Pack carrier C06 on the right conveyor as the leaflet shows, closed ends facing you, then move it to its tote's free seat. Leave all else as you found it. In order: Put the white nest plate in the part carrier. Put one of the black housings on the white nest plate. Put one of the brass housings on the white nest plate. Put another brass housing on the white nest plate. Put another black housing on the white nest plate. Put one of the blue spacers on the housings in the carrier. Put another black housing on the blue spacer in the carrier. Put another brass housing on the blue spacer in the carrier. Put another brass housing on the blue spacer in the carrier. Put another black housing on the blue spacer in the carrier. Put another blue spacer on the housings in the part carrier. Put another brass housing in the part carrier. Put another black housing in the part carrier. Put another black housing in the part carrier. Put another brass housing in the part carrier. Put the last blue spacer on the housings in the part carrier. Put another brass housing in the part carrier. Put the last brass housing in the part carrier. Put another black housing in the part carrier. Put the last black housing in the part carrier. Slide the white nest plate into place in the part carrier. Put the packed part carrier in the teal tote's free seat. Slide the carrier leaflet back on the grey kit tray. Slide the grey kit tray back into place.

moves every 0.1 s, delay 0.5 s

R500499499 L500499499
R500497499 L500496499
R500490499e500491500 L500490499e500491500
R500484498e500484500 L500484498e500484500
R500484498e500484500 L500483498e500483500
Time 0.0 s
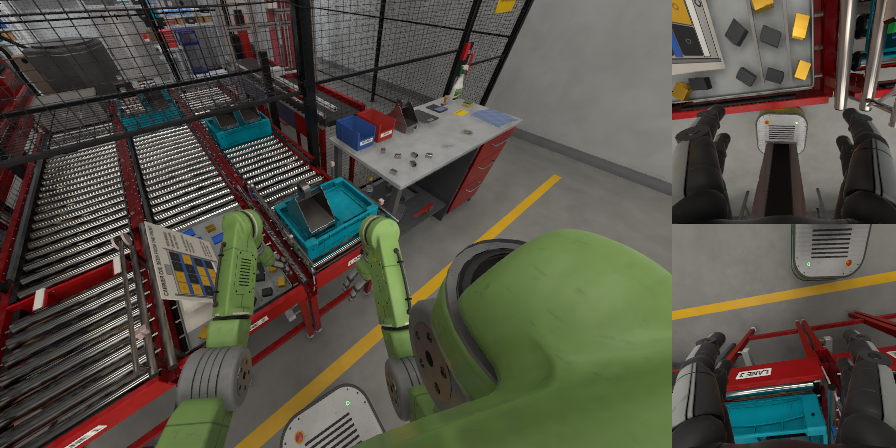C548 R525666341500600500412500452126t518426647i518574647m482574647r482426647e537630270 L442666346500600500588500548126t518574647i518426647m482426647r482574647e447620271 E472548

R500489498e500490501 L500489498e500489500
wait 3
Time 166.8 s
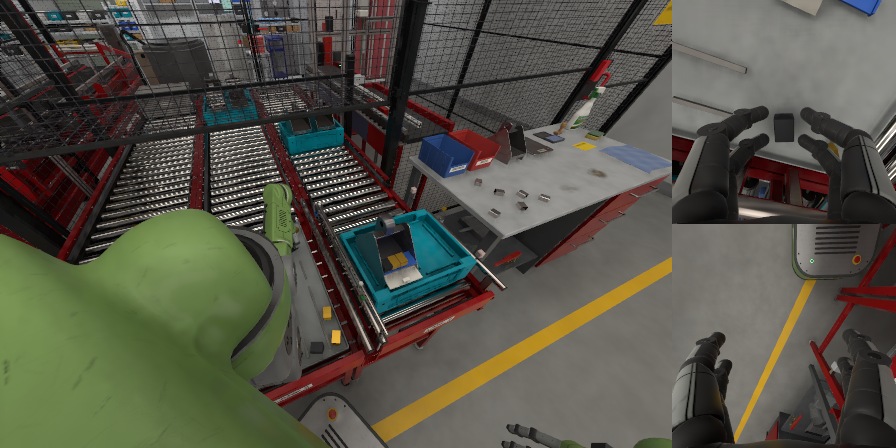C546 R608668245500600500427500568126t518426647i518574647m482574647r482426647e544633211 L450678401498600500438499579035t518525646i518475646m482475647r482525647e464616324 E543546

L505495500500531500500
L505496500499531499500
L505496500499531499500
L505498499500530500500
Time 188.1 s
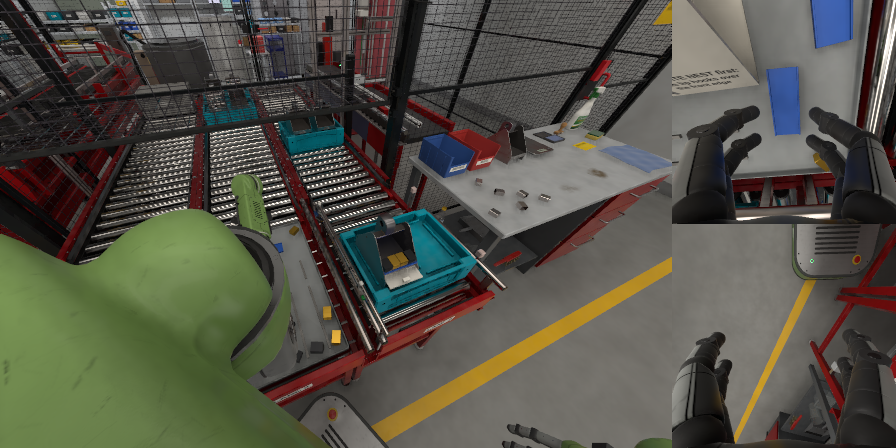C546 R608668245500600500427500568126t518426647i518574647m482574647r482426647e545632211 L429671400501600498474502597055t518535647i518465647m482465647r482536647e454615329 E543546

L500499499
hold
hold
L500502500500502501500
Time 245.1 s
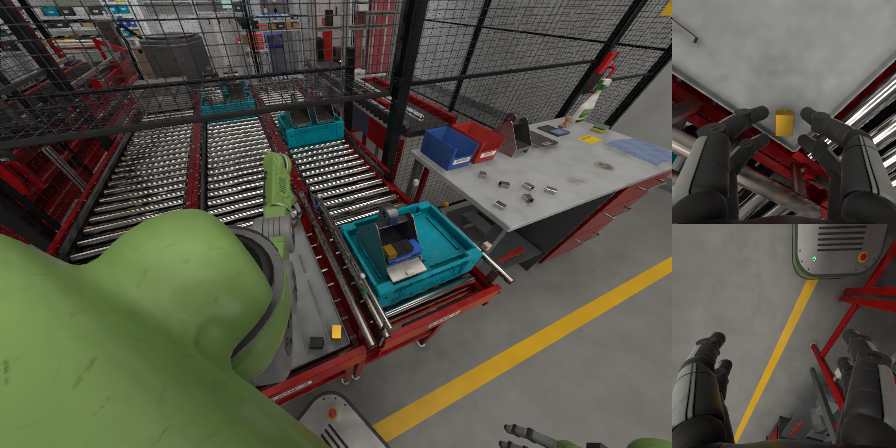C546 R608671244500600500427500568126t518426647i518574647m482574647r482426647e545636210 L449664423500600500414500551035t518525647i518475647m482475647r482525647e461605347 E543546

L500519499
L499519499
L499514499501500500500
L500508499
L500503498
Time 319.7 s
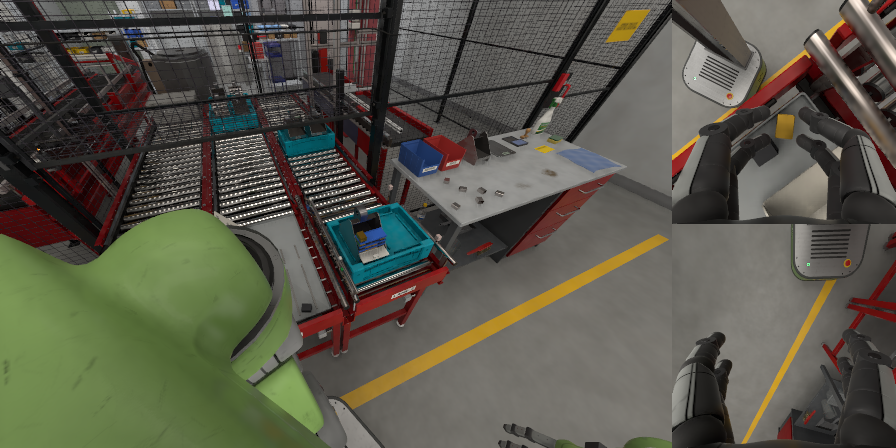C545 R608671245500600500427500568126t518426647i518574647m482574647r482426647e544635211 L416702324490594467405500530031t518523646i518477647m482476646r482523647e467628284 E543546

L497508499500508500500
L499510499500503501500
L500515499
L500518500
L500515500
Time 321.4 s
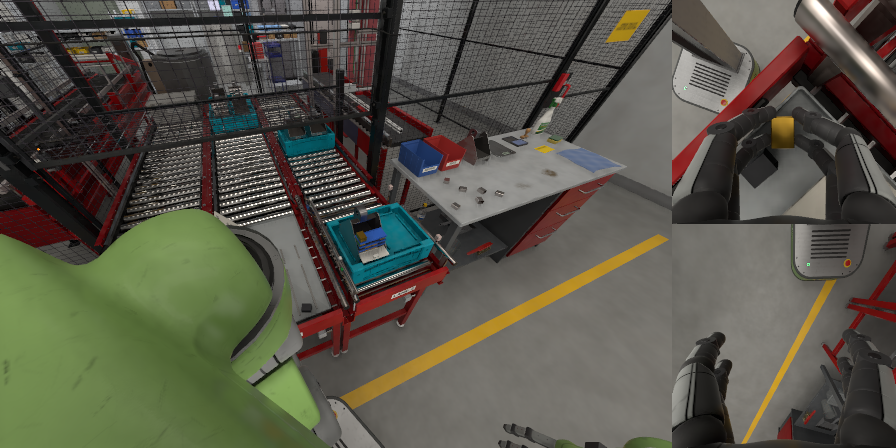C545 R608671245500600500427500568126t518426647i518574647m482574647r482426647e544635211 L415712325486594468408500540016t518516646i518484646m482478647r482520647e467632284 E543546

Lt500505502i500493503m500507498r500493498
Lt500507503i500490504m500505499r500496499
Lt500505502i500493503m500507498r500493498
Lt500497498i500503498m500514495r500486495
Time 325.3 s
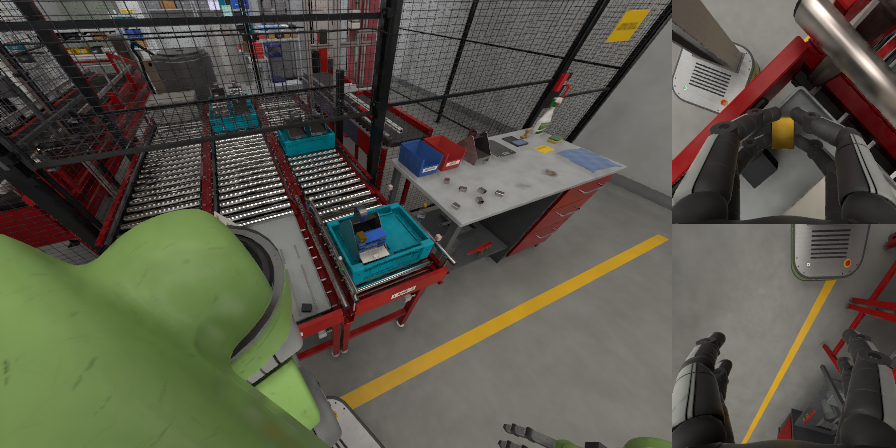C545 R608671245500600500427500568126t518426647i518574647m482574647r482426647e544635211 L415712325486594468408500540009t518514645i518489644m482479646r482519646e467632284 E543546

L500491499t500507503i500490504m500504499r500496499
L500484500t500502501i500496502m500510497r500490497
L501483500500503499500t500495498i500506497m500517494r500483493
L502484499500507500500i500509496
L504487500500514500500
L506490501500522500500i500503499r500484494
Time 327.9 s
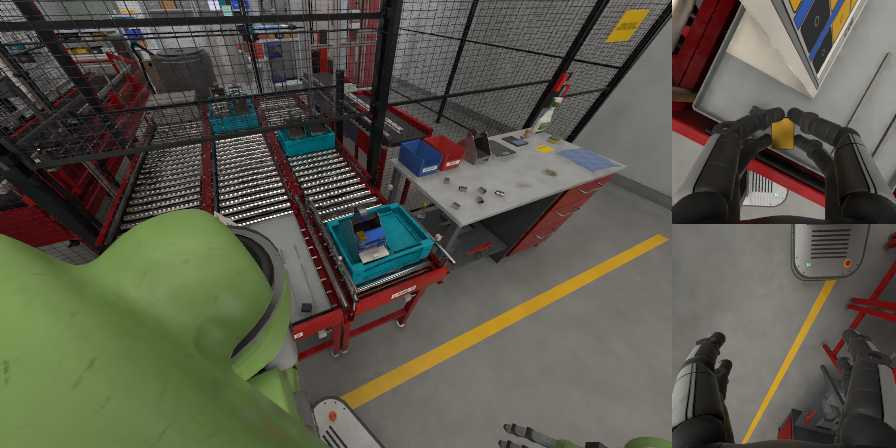C545 R608671245500600500427500568126t518426647i518574647m482574647r482426647e544635211 L436699342475594523570501571000t518509643i518494642m482479646r482519646e480624258 E543546

L500505500500502500500t500494497i500508496m500517494r500483493
Lt500493497i500510496
L500500500m500517494
Li500503499r500484494
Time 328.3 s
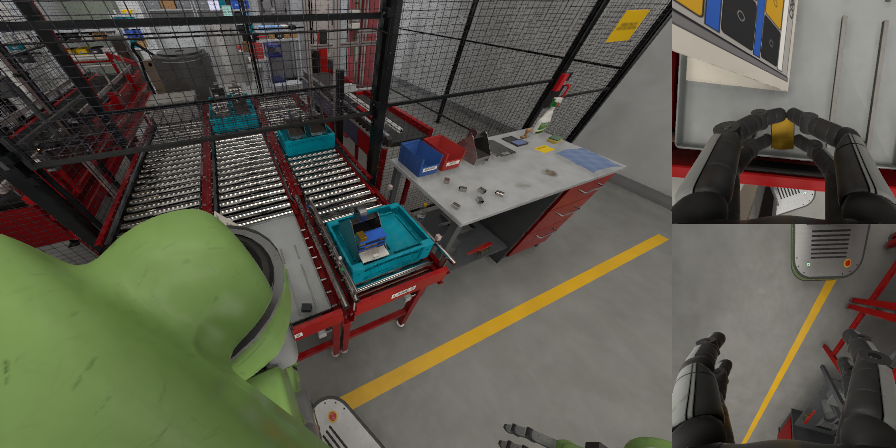C545 R608671245500600500427500568126t518426647i518574647m482574647r482426647e544635211 L441701345484594530589501545000t518510643i518495642m482479646r482519647e480624258 E543546

hold
Lt500505502i500493503m500508498r500493498
Lt500507503i500490504m500505499r500496499
Lt500505502i500493503m500508498r500493498
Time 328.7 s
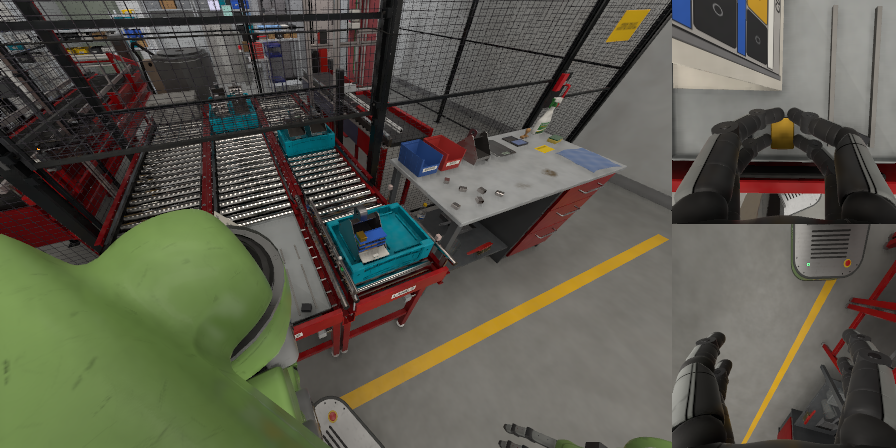C545 R608671245500600500427500568126t518426647i518574647m482574647r482426647e544635211 L442704346487594532593500537000t518510643i518494642m482479646r482518646e480625258 E543546

Lt500497499i500503498m500514495r500486495
Lt500493497i500510495m500518493r500483493
Li500509496m500517494
hold
Li500502500
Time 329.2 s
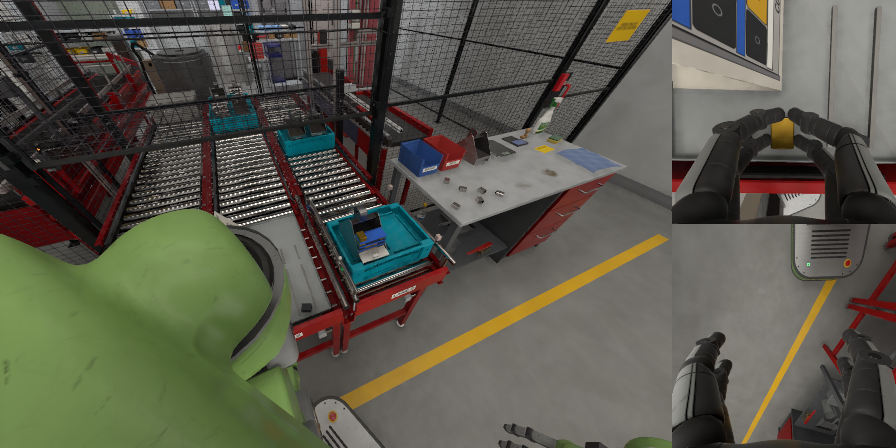C545 R608671245500600500427500568126t518426647i518574647m482574647r482426647e544635211 L442704346487594532593500537006t518513644i518491644m482478647r482519647e480625258 E543546

Lt500503501i500496502m500511497r500490497
Lt500507503i500490504m500504499r500496499
Lt500506502i500492503m500506498r500494498
L500502500500500501500t500499500i500501500m500512496r500488496
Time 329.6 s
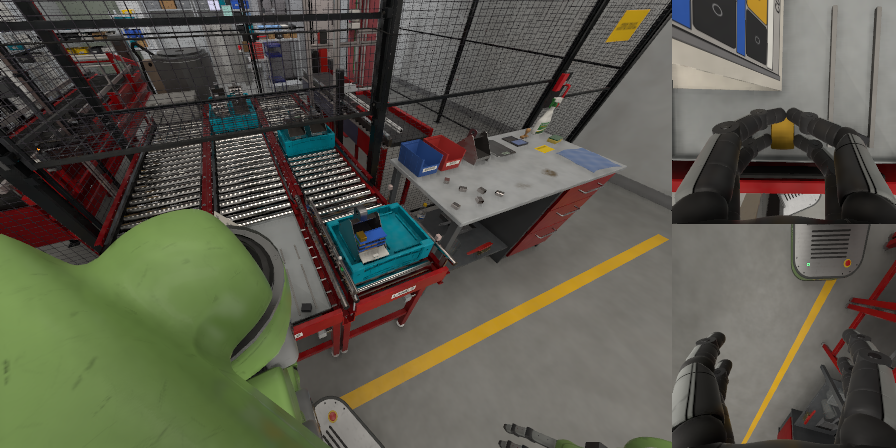C545 R608671245500600500427500568126t518426647i518574647m482574647r482426647e544635211 L442704346487594532593500537000t518509643i518495641m482479646r482518646e480625258 E543546

L501509500502501503500t500493497i500509496m500517494r500483493e500506495
L501515499503501504500m500517494
L501516499
L500513499t500499500i500502499r500484494
L500510499t500503502i500496502m500511497r500490497
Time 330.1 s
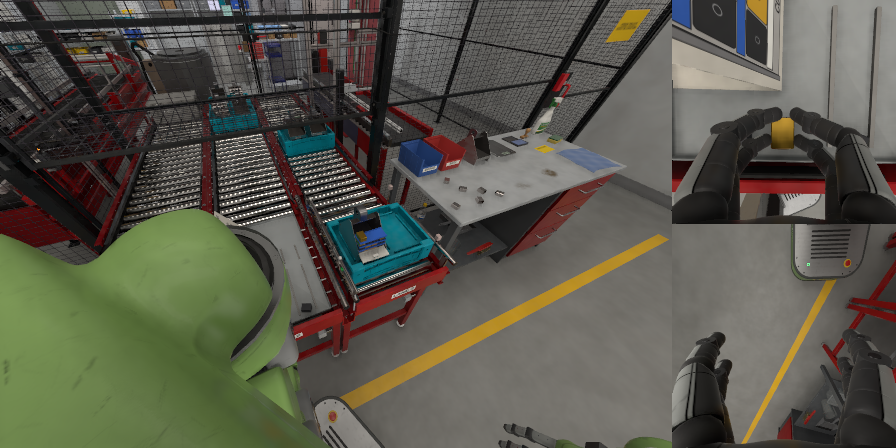C545 R608671245500600500427500568126t518426647i518574647m482574647r482426647e544635211 L442704346487594532593500537007t518513645i518490644m482478647r482519647e480625258 E543546

L500505500t500506502i500493503m500507498r500493498
L500502500t500508502i500490504m500504499r500497499
Lt500510502i500487503m500501500r500502500
Lt500509502i500487502m500498500r500504500
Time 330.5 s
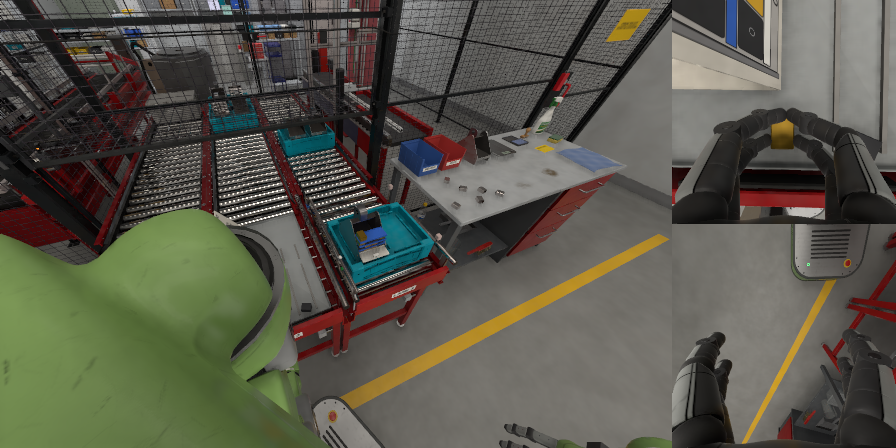C545 R608670245500600500427500568126t518426647i518574647m482574647r482426647e544635211 L443708346484593534593503536000t518509643i518495641m482479646r482518646e480627257 E543546

Lr500504500
Lr500504500
L499497500i500498501r500502500
L499490500
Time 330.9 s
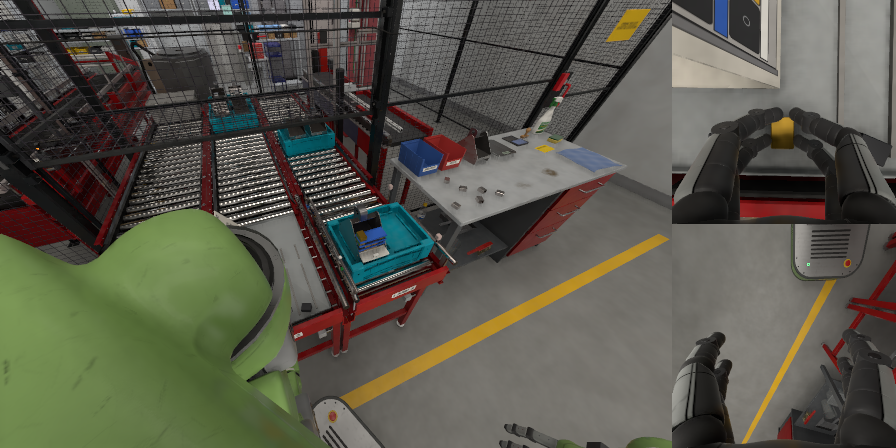C545 R608670245500600500427500568126t518426647i518574647m482574647r482426647e544635211 L443711346484592534593503536009t518514645i518490644m482478646r482519646e480628257 E543546

L500484500
L499483499499497500500
L498485499498494500500
L497489500498489499500
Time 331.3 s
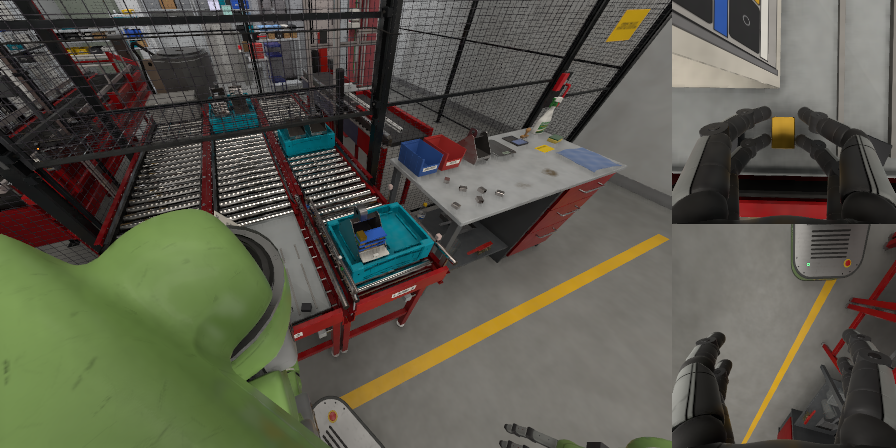C545 R608670245500600500427500568126t518426647i518574647m482574647r482426647e544635211 L443711346484592534593503536029t518523647i518477646m482477646r482523646e480628257 E543546

L496492500497485498500t500504500i500496500m500496500r500503500
L496493501497483497500t500509500i500492500m500492500r500508500
L498495501497483497500
L501497500496483497500
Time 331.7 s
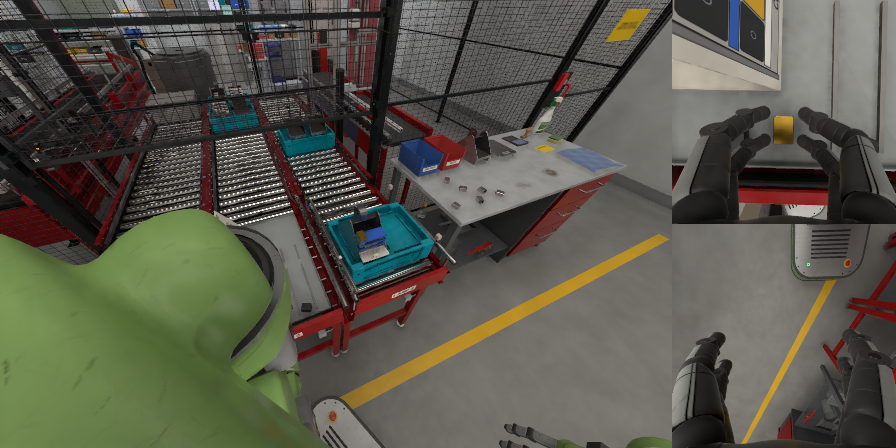C545 R608670245500600500427500568126t518426647i518574647m482574647r482426647e544635211 L443705346483593534592503538030t518523647i518477647m482476646r482524646e480626256 E543546

L502497501496483497500r500502500
L502498501497483497500
L503500501498483496500
L504501501498483496500
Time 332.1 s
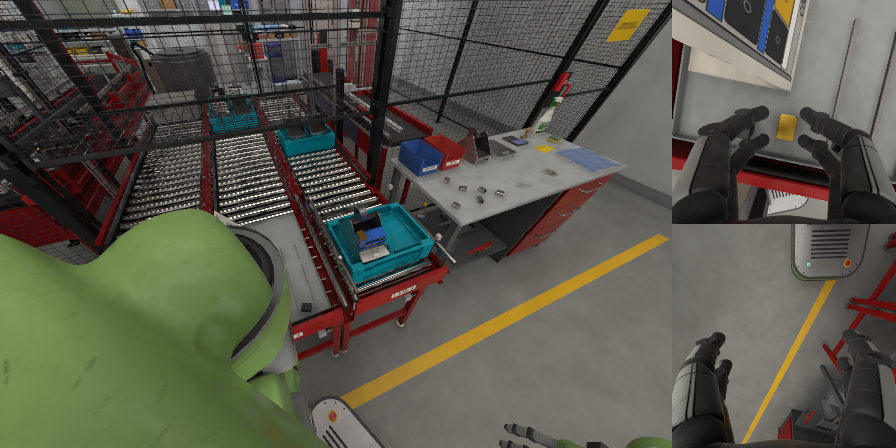C545 R608670245500600500427500568126t518426647i518574647m482574647r482426647e544635211 L441701346479594526583502556037t518527647i518474647m482473647r482527646e478626259 E543546

L504501501497483496500
L504500502498483496500
L504501501498483496500
L504501500499483496500
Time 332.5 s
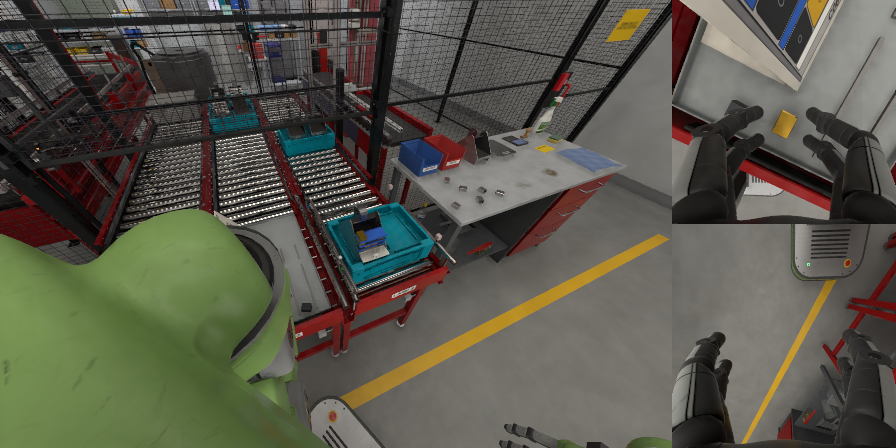C545 R608670245500600500427500568126t518426647i518574647m482574647r482426647e544635211 L442700346478596516565502576047t518532647i518469647m482469647r482532647e476627263 E543546

L504500500499483496500
L504500500499483495500
L503500500500483495500
L502500500500483496500
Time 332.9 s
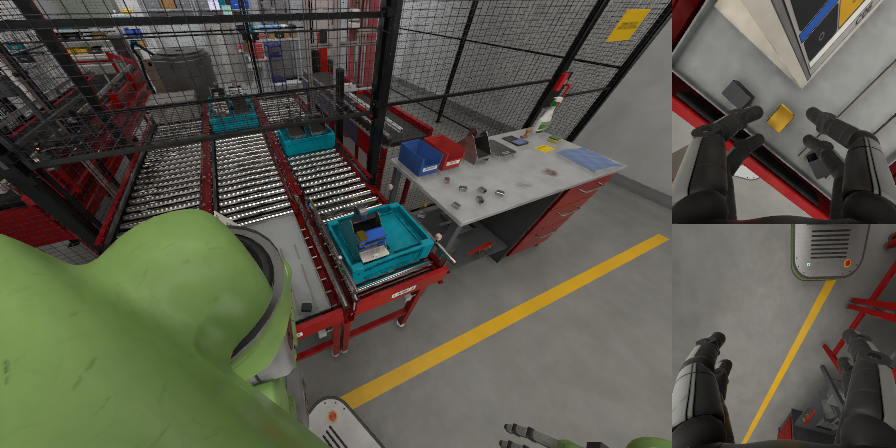C545 R608670245500600500427500568126t518426647i518574647m482574647r482426647e544635211 L444701347481598507543502590047t518532647i518469647m482468647r482532647e474628268 E543546

L502499500500483496500
L501499499500483495500
L500499499501483496500
L500498498501483496500
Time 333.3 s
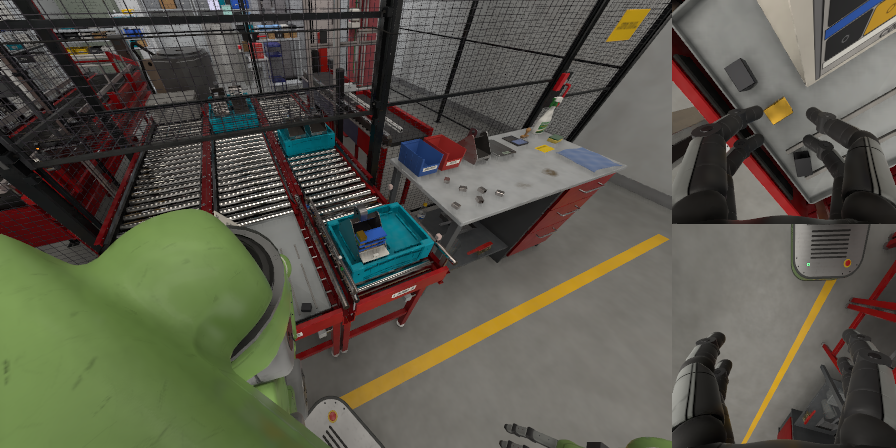C545 R608670245500600500427500568126t518426647i518574647m482574647r482426647e544635211 L446701347486599501518501598047t518532647i518469647m482468647r482532647e473629272 E543546

L500498497501485496500
L499500498501487497500
L499502498501489498500
L499505499501494498500
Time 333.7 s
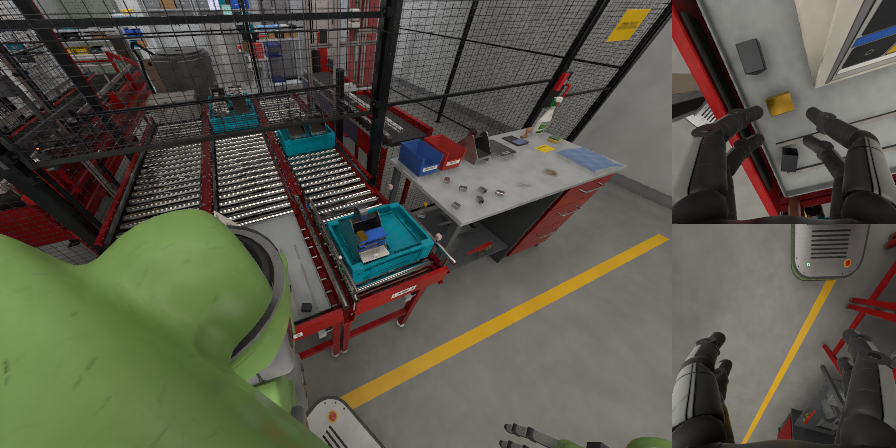C545 R608670245500600500427500568126t518426647i518574647m482574647r482426647e544635211 L447701347492600499495501600047t518532647i518469647m482468647r482532647e473629274 E543546

L500507499500497499500
L500504500500499500500
hold
hold
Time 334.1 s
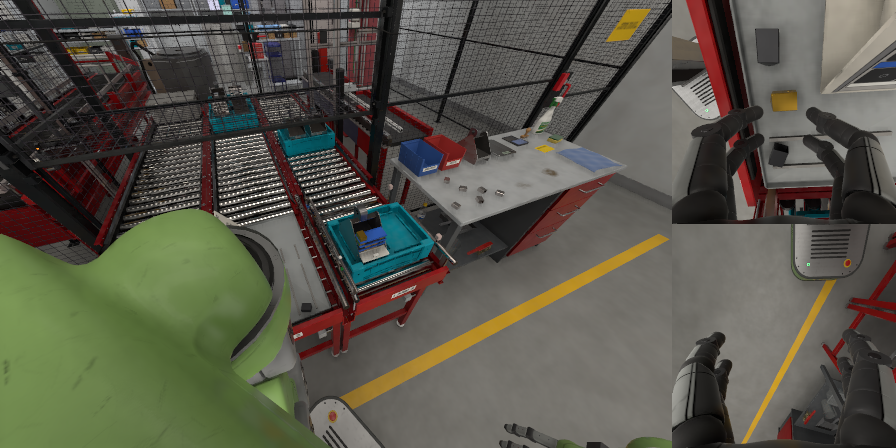C545 R608670245500600500427500568126t518426647i518574647m482574647r482426647e544635211 L447701346498600499471500596047t518532647i518469647m482468647r482532647e473630274 E543546

hold
hold
L500508499500499500500
L500516500500498500500
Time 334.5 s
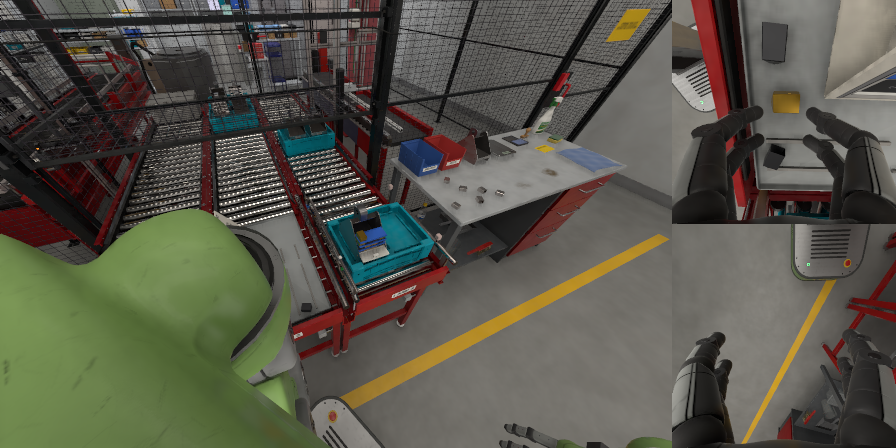C545 R608670245500600500427500568126t518426647i518574647m482574647r482426647e544635211 L447703346500600500462500593047t518532647i518469647m482468647r482532647e473631274 E543546

L500519500
L500519500
L500515500
L500509500t500497500i500503500m500503500r500497500
L500504499t500491500i500506500m500508500r500492500
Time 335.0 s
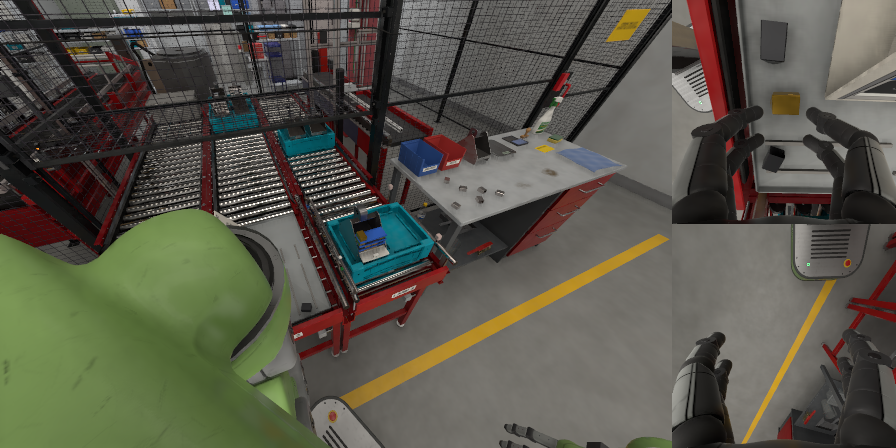C545 R608670245500600500427500568126t518426647i518574647m482574647r482426647e544635211 L447706346500600500462500592047t518532647i518469647m482468647r482532647e473631274 E543546

Lt500490500m500510500r500490500
Lt500495500i500506500m500505500r500495500
Lt500500499i500501500m500504500r500495500
Lt500497499i500506498m500503499r500497499
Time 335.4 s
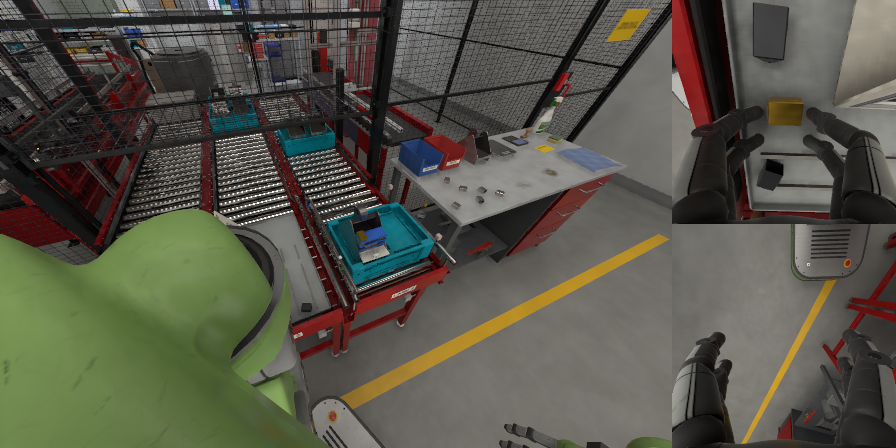C545 R608670245500600500427500568126t518426647i518574647m482574647r482426647e544635211 L447713346500600500461500592047t518532647i518469647m482468647r482532647e473634275 E543546

L499498499t500495498i500507497m500505498r500495498
L500491499t500494499i500508498m500505498r500496498
L500483500r500497499
L502479503m500502500
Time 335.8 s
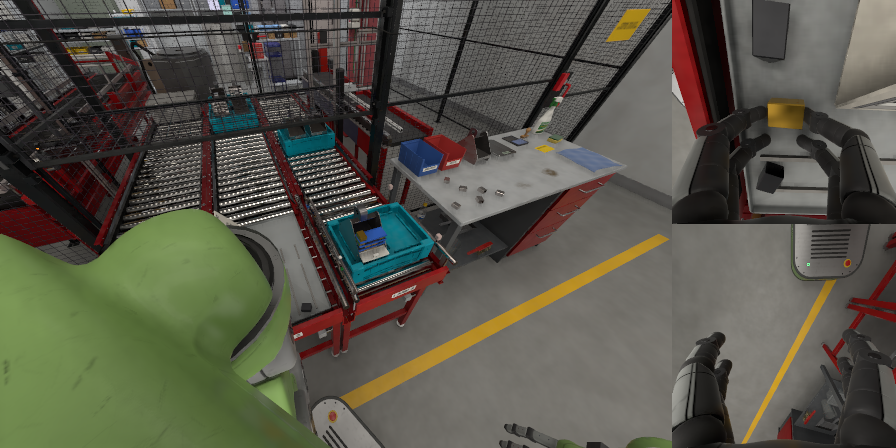C545 R608670245500600500427500568126t518426647i518574647m482574647r482426647e544635211 L447714346500600500461500592034t518523647i518473647m482477647r482524647e472634276 E543546

L504478508
L509475519499500500500
L515471530498500499500
L519467538
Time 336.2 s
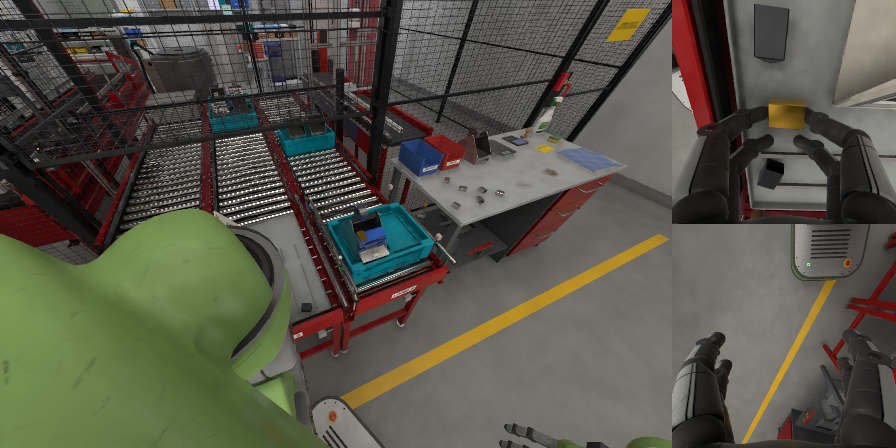C545 R608670245500600500427500568126t518426647i518574647m482574647r482426647e544635211 L447712346500600500461500592032t518523646i518475646m482481645r482519645e473634275 E543546

L522465540499500499500
L526465538499500499500
L531464535499500499500
L536465531499501499500
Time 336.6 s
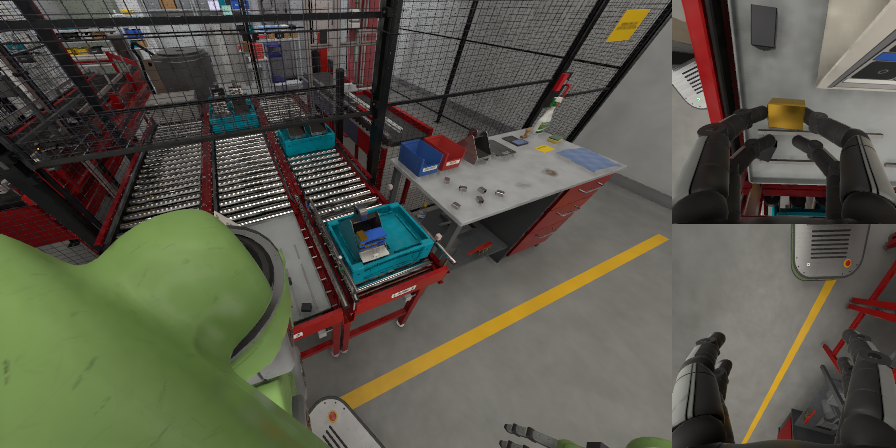C545 R608670245500600500427500568126t518426647i518574647m482574647r482426647e544635211 L450700353500600500461500592031t518522646i518475647m482482645r482518645e472631278 E543546

L539466528
L542468524500500499500
L545469522
L546471520
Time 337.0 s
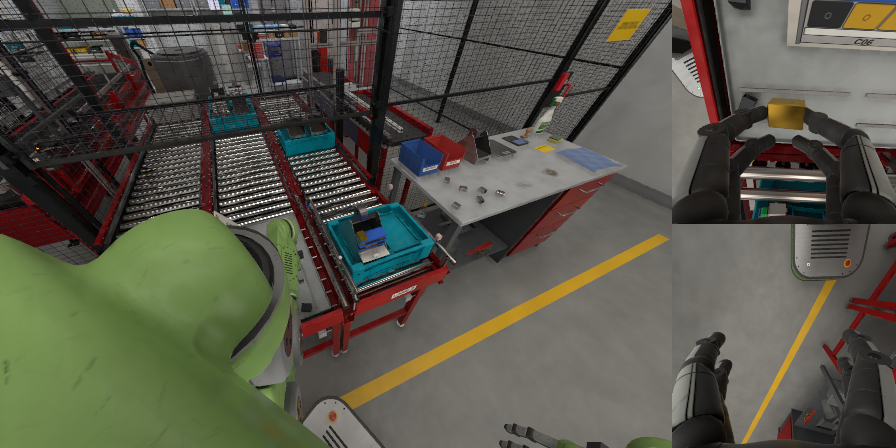C546 R608670245500600500427500568126t518426647i518574647m482574647r482426647e545635211 L459687367501600498461502592031t518522646i518475647m482483645r482518645e470627292 E543546

L548473519
L549476518
L551479519501500500500e522482525
L552484519502500500500
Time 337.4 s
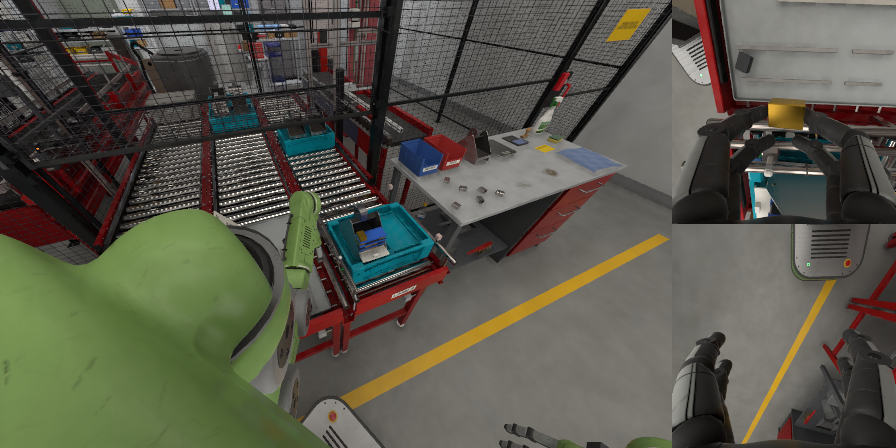C546 R608670245500600500427500568126t518426647i518574647m482574647r482426647e544635211 L479671382501600496462504592031t518522646i518475647m482483645r482518645e473621306 E543546

L553488518
L550493516503501500500
L546496515
L538498513
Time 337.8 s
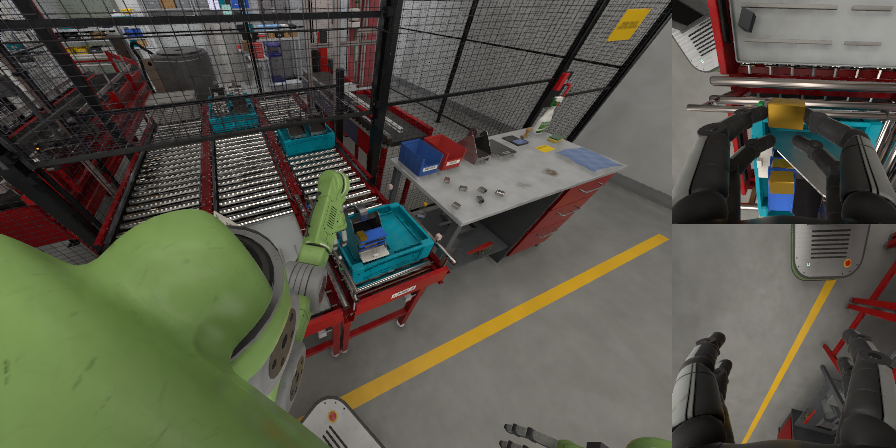C546 R608670245500600500427500568126t518426647i518574647m482574647r482426647e544635211 L498661389501600496462504592031t518522646i518475647m482483645r482518645e481613318 E543546

L529498510502500499500
L518501506
L510502503502500499500
L504501501
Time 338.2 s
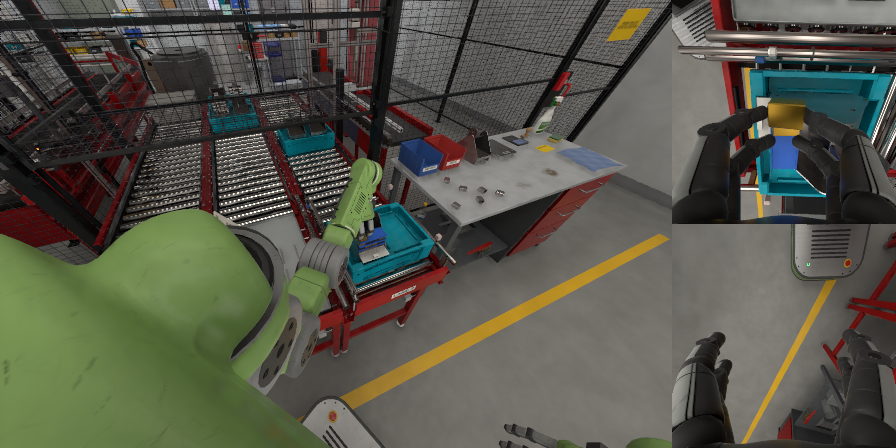C546 R608671245500600500427500568126t518426647i518574647m482574647r482426647e544635210 L524656399499600498462501593031t518522646i518475647m482483645r482518645e492607328 E543546

L500501500501500500500
hold
hold
hold
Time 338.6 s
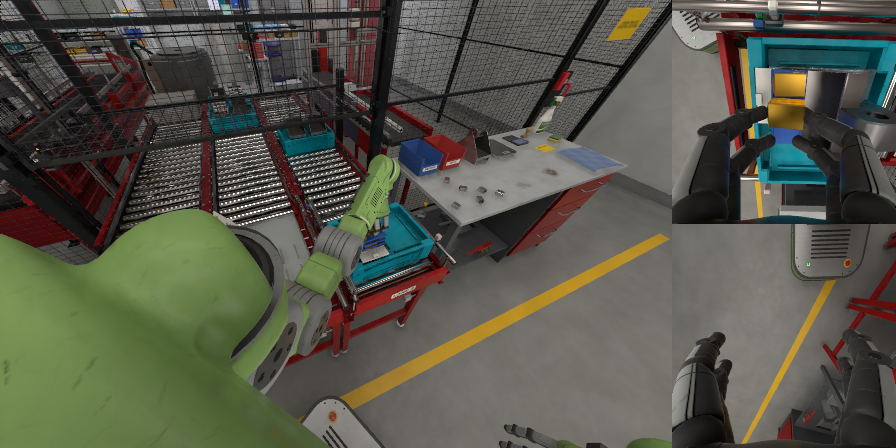C546 R607671244500600500427500568126t518426647i518574647m482574647r482426647e543635210 L535656403499600500462500593031t518522646i518475647m482483645r482518645e500603334 E543546

L499503499501499500500
L499507499501499501500
L499510499
L499510499
L499509498
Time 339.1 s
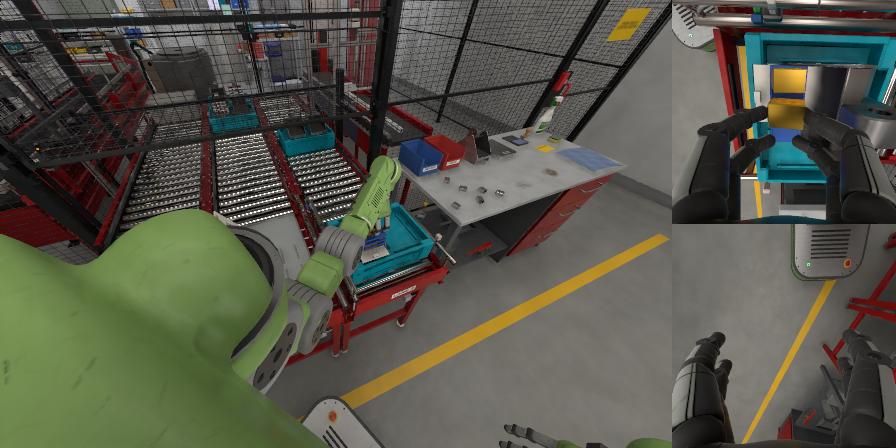C546 R608671245500600500427500568126t518426647i518574647m482574647r482426647e544635210 L536657403499600501462499593031t518522646i518475647m482483645r482518645e501604335 E543546

L498508498
L498505498
L497502498
hold
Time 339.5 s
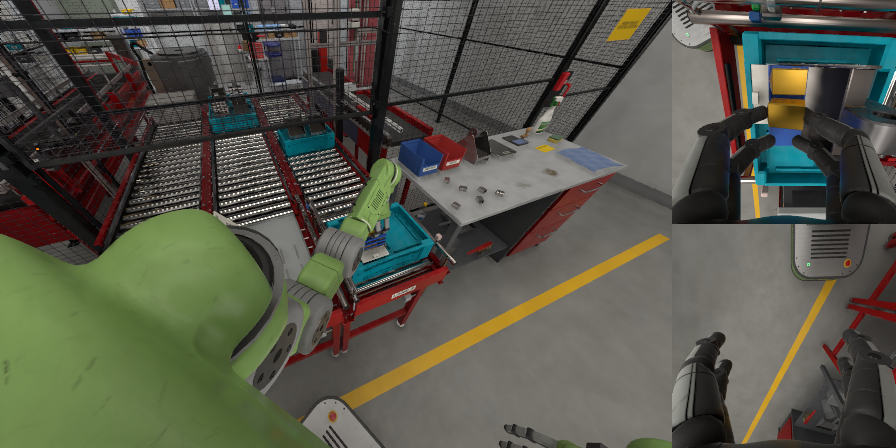C546 R608671245500600500427500568126t518426647i518574647m482574647r482426647e544635210 L536660404498600501461498592031t518522646i518475647m482483645r482518645e501605335 E543546

L499500499t500497499i500505499
Lt500499500i500502500
Lt500501500i500499500m500499500r500501500
Lt500502500i500499500m500498500r500502500
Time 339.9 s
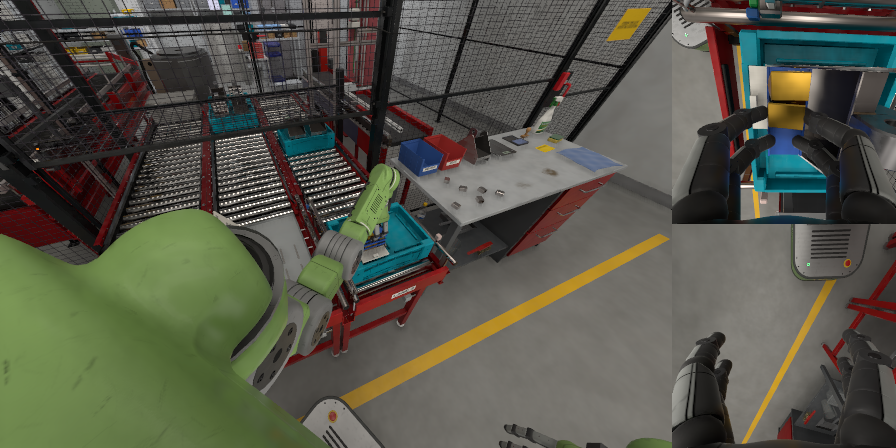C546 R607671244500600500427500568126t518426647i518574647m482574647r482426647e544635210 L536664403498600501461498592031t518522646i518475647m482483645r482518645e501607334 E543546

Lt500502500i500498500m500497500r500503500
Lt500502500i500498500m500497500r500503500
Lt500506500i500494500m500492501r500507501
Lt500508500m500489501r500510501
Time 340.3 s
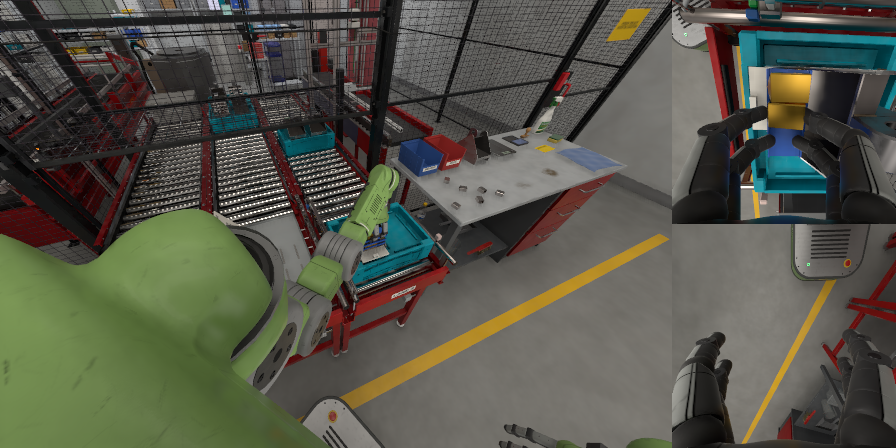C546 R608671245500600500427500568126t518426647i518574647m482574647r482426647e544635211 L535664403499600502461498592031t518522646i518475647m482483645r482518645e501607334 E543546

Lr500510501
Lt500503500m500493501r500507501
L500498499
L500491499
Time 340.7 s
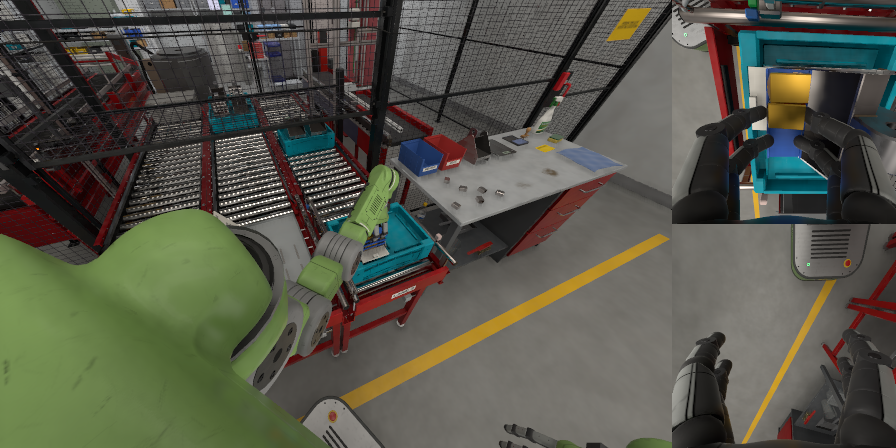C546 R608671245500600500427500568126t518426647i518574647m482574647r482426647e544635210 L535664403498600501461498592035t518525646i518473647m482481645r482520645e500607334 E543546

L500484499
L499483498500499500500
L496485497500497500500
L488490493500492500500
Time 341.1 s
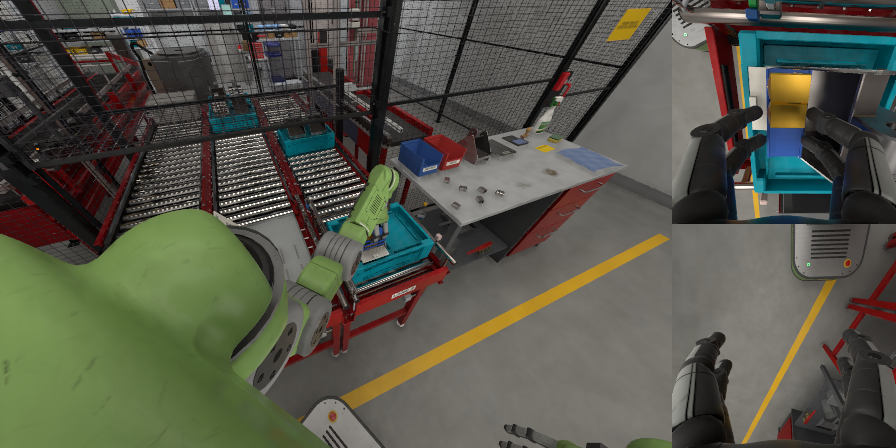C546 R608671245500600500427500568126t518426647i518574647m482574647r482426647e544635210 L535664403499600502461498592049t518532646i518468647m482470646r482530646e500607334 E543546

L480495490500488500500i500502500m500501500r500499500
L475497488499486500500i500501500m500499500r500501500
L473497487499484500500
L471499486499483500500r500501500
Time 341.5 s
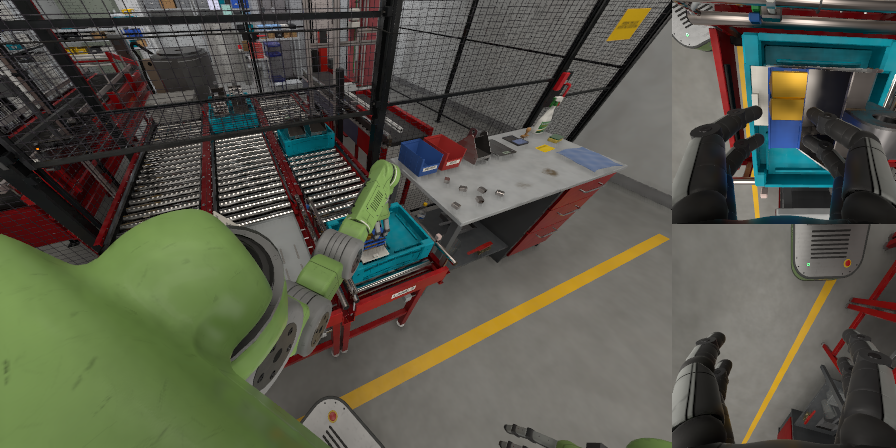C546 R607671244500600500427500568126t518426647i518574647m482574647r482426647e544635210 L535659403499600502461498592049t518532646i518468647m482469647r482531646e501605334 E543546

L470501485499483499500
L466505485499483499500
L461510484499483500500
L459515483499485500500
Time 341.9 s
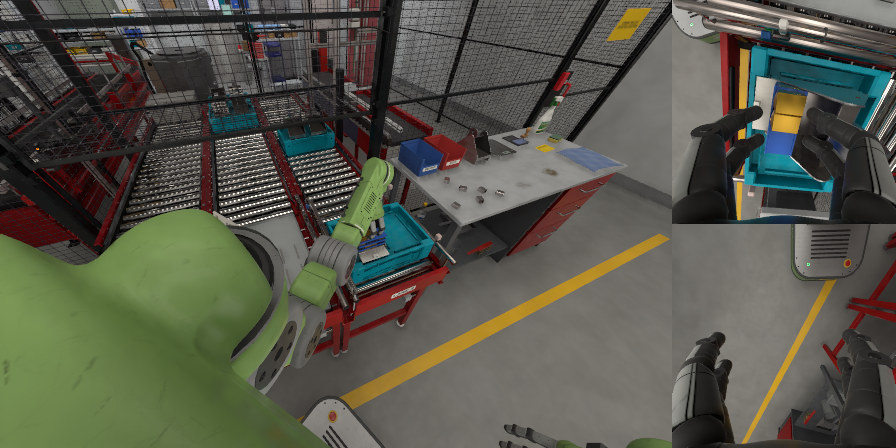C546 R607671244500600500427500568126t518426647i518574647m482574647r482426647e544635210 L529656400499600502449498586048t518532646i518468647m482469647r482531646e496608330 E543546

L458520484499488500500e481514480
L459525484499490500500e482515480
L461527484499492500500e484516480
L463529483499492501500
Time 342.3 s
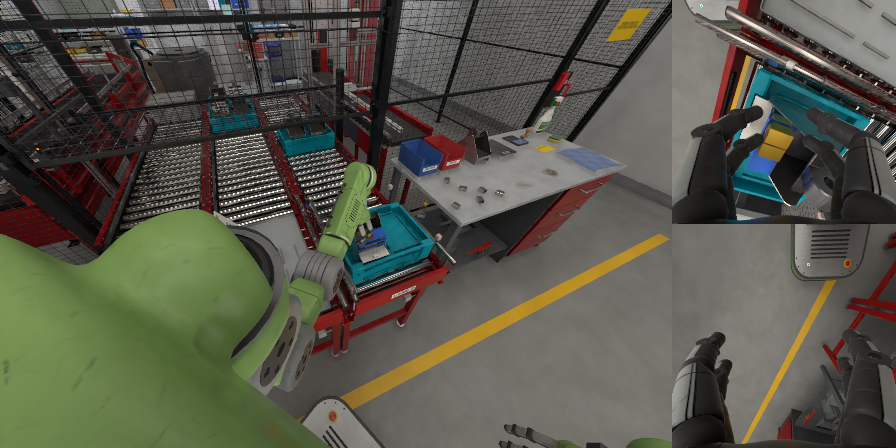C546 R608671245500600500427500568126t518426647i518574647m482574647r482426647e544635210 L514657394500600501427499568048t518532646i518469647m482468647r482532646e488613323 E543546

L465530481500492501500
L468531477500490501500
L472531473500488500500
L478531469500486500500
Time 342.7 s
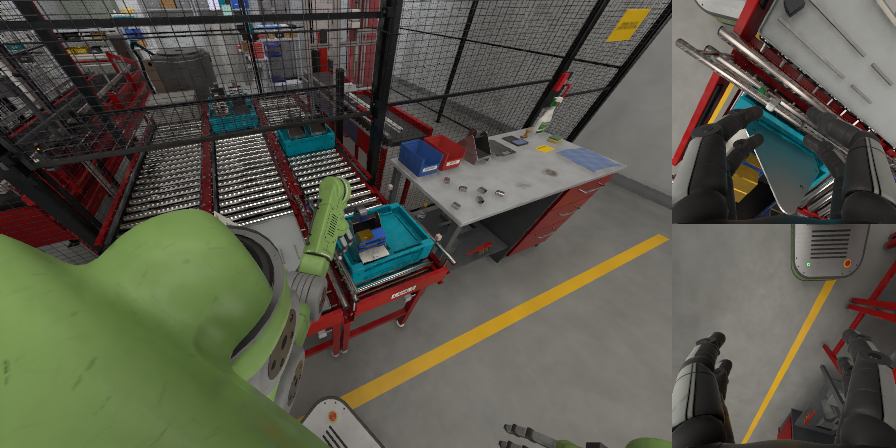C546 R608671245500600500427500568126t518426647i518574647m482574647r482426647e544635211 L497665387501600500415500552048t518532646i518469647m482468647r482532646e480620314 E543546

L483530467500484500500
L488528466500484501500
L491526467500484501500
L493523472500486500500
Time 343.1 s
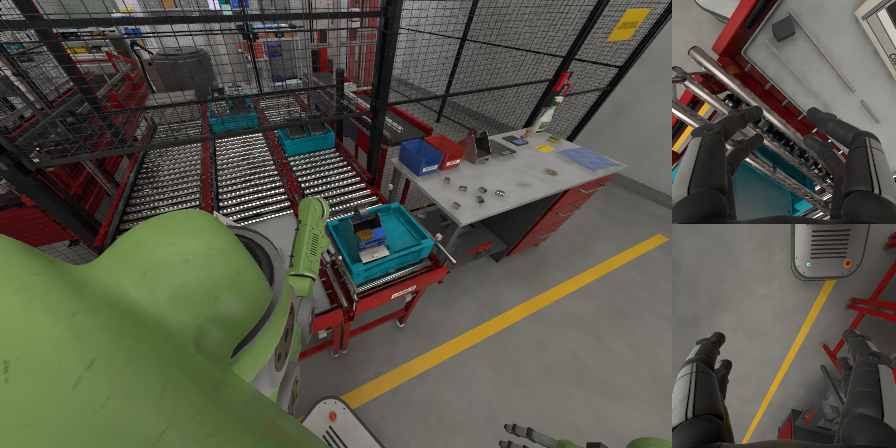C546 R608670245500600500427500568126t518426647i518574647m482574647r482426647e544635211 L483677380501600500409500542048t518532646i518469647m482468647r482532646e474628303 E543546

L494519478500489500500
L496515486500494500500
L498511493500498500500
L499506497500499500500
